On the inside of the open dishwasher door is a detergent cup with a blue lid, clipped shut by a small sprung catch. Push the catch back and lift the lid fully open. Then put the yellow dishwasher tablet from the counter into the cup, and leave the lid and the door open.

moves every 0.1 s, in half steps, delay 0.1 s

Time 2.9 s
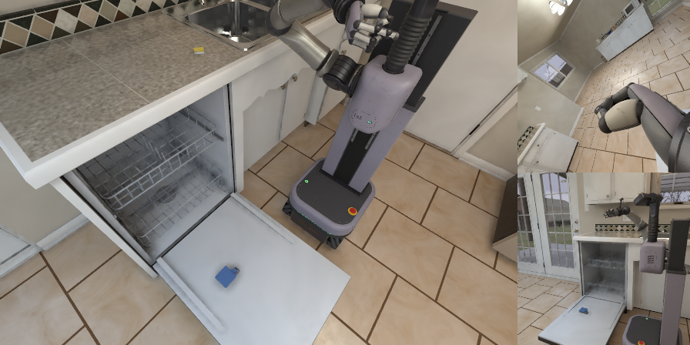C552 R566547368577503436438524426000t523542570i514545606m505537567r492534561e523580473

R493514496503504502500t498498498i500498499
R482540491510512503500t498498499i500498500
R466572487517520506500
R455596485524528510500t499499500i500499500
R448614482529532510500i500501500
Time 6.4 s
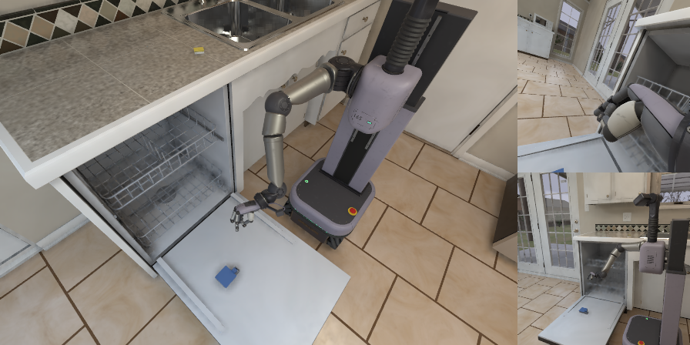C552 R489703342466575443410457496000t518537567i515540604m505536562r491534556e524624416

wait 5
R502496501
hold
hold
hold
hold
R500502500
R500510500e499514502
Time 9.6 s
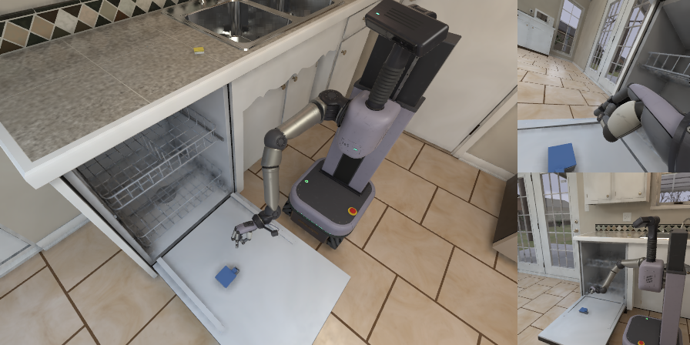C552 R489742342465574443411455497000t518537567i515540604m505536562r491534556e525663415

R501544498e500546500
R503544499e500546500
R502546501e500546500
R502546501e500548500
R500544500e500546500
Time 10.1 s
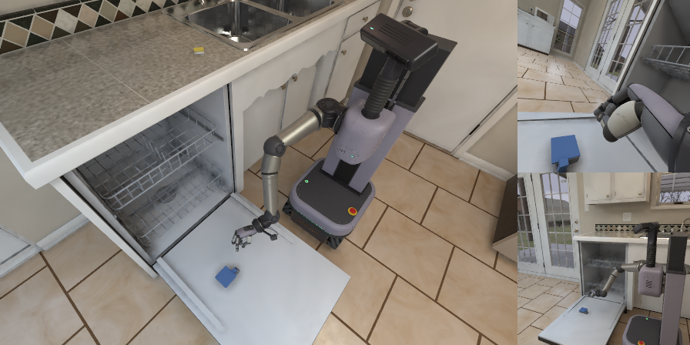C552 R489752342465574443411455497000t518537567i515540604m505536562r491534556e525672415

R500542500e500544500
R500542500e500544500
R500544500e500546500
R500542500e499544502
R502544501e500546500
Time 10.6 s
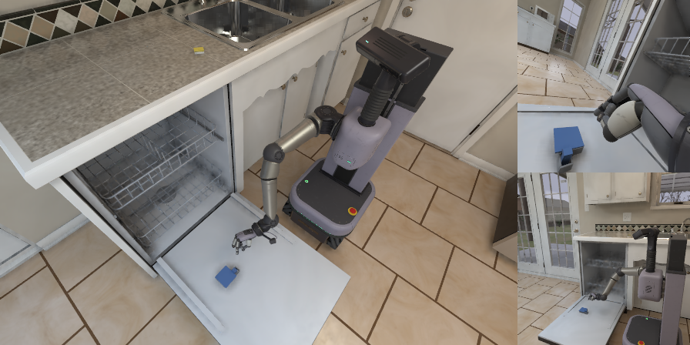C552 R489762342465574443411455497000t518537567i515540604m505536562r491534556e525684415

R502542501e500544500
R503542499e500544500
R501542498e500544500
R500542500e498544499
R500546500e497548501
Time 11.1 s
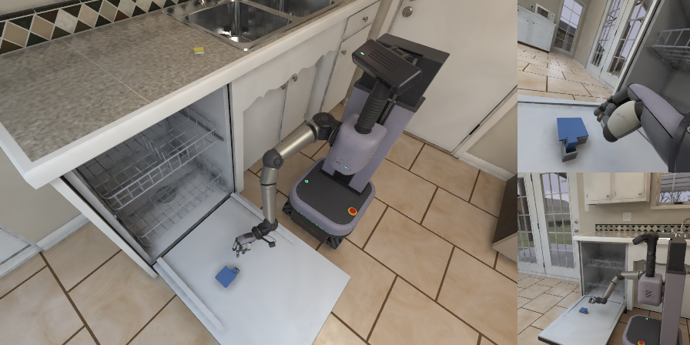C552 R489771342465574443411455497000t518537567i515540604m505536562r491534556e525691415

R500546500e496550502
R500542500e495546504
R500532500e497538501
R502520501e498522503
R502510501
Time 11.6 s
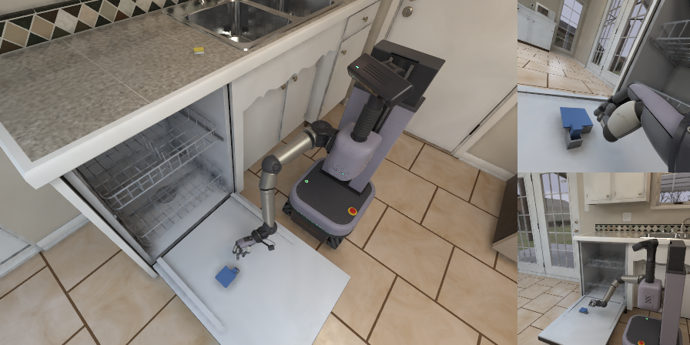C552 R489780342465574443411455497000t518537567i515540604m505536562r491534556e524701416

hold
hold
hold
hold
R495502492509492501500
R490506485516484500500
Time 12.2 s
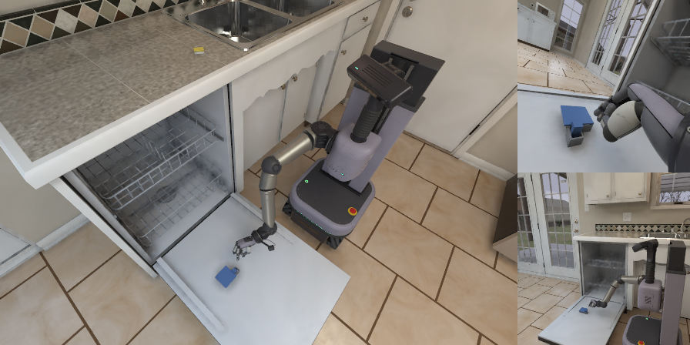C552 R489780342465574443411455496000t518537567i515540604m505536562r491534556e524702416

R484510476525476501500
R480512471529470501500
R477512468533466504500
R477512465536464503500
R477514465536464503500
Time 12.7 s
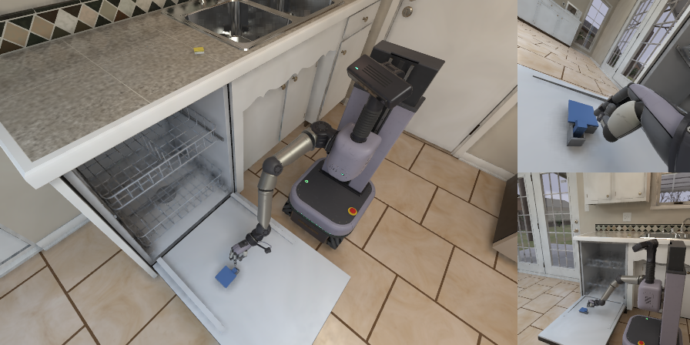C552 R485783337474584452414458472000t518537567i515540604m505536562r491534556e525701414

R476516467536466503500
R477516468536466503500
R479518469534466502500
R483524474529472501500
R489532479521478501500
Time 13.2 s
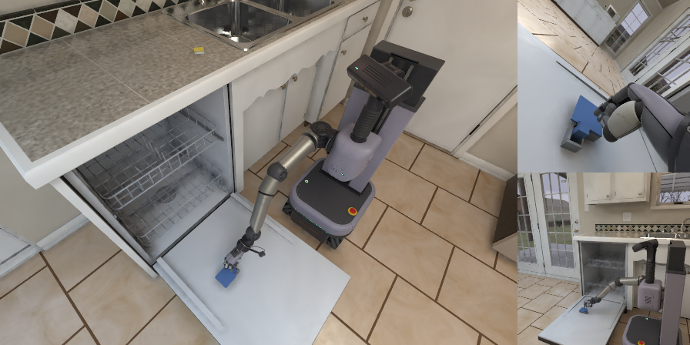C552 R480787331483594469425467442000t518537567i515540604m505536562r491534556e530704409

R497538486
R502540497506494501500
R505538515504500500500e515540507
R517524515502500501500e483498513
R524516519500500500500i500499500
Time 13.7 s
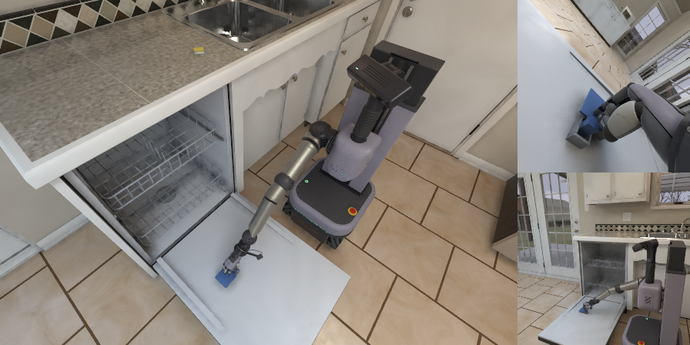C552 R480794330484596476429472435000t518537567i515540604m505536562r491534556e539717406

R531516519498498499500i500499500
R533518522i500498499
R532520524
R531520526i500493498
R530520528
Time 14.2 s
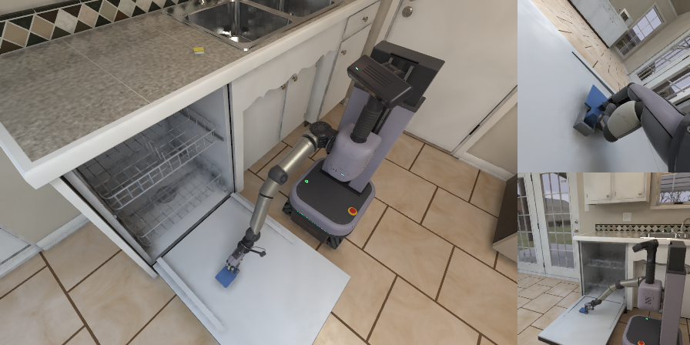C552 R483795334483595474430470436000t518537567i513550607m505536562r491534556e532711410

R528516524i501488497
R522508518i502484496
R518502513i503480495
R514498511i503478495
R514494511i504476494
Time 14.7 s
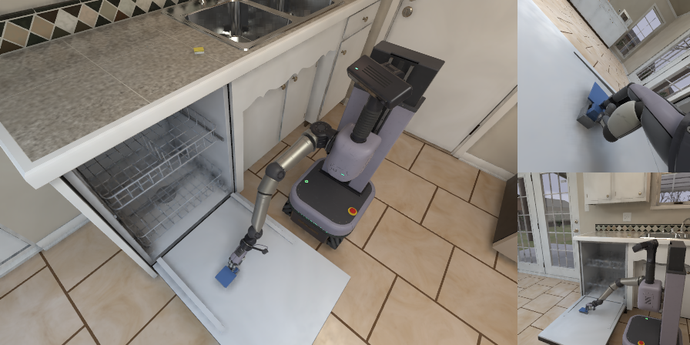C552 R486794336483595474430470435000t518537567i512556608m505536562r491534556e528706412

R514488511i504475493
R514478511i505473492
R513472510499502497500i504480492
R503462507491512499500i501495498
R505464508484522500500i500502501
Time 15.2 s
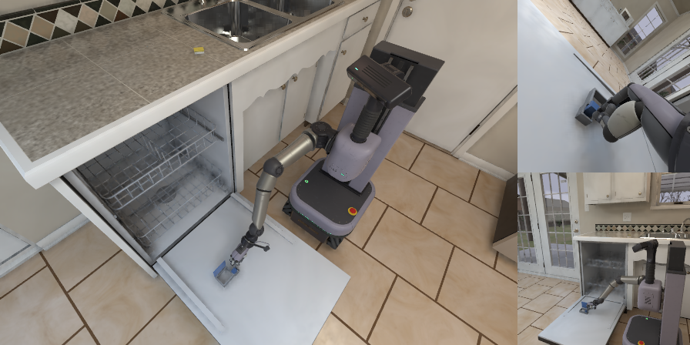C552 R487791338484595474429471435000t518537567i516531601m505536562r491534556e526701413

R505472510478530498500i499506503
R504476509472534500500i499506502
R504480512471536499500
R505482510471536499500i500501500
R504482512472536500500i500501501
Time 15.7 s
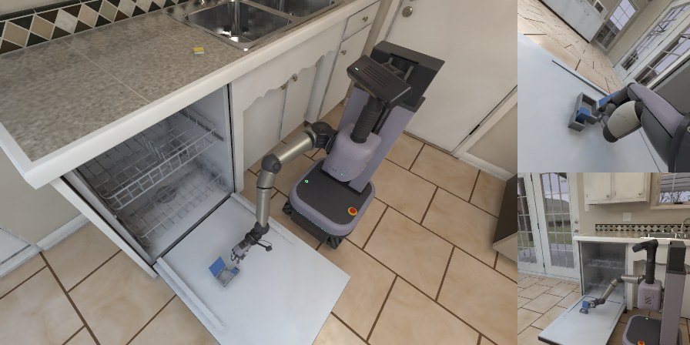C552 R488785340477590462416462461000t518537568i515538604m505536562r491534556e524699416

R504482512472538500500
R505482510471538501500
R505482510471538501500i499502501
R505482510469536500500
R505482510471536499500e503518502
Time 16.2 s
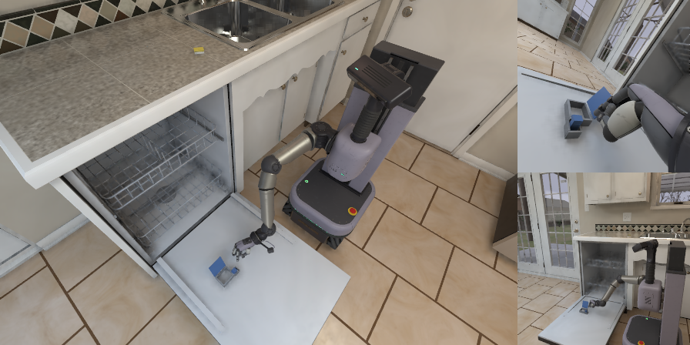C552 R488782342467582453410457489000t518537567i515540605m505536562r491534556e524701416

R504482509472536500500e505522499
R504484509475536499500
R503486507478530501500
R504490505484522500500
R502492504490512501500
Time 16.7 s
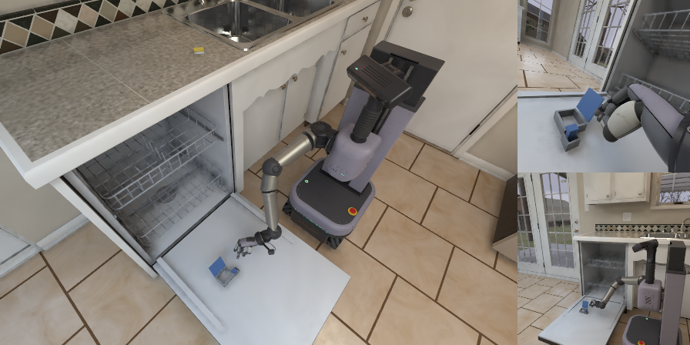C552 R489778344455573448411459519000t518537567i515540604m505536562r491534556e525705415

hold
R502498501497502501500
hold
hold
R500498500
Rt500500502i499503501
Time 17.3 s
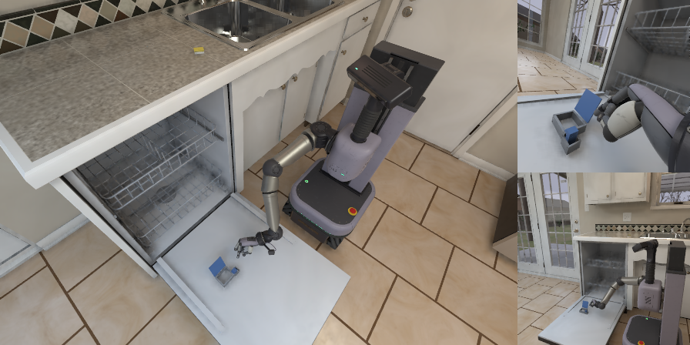C552 R489778344453571447412459524000t518537567i515540604m505536562r491534556e526706415

Rt499499513i498515503
Rt498485531i498532503
Rt496461534i499542499
Rt497457523i500537497
Rt497466507
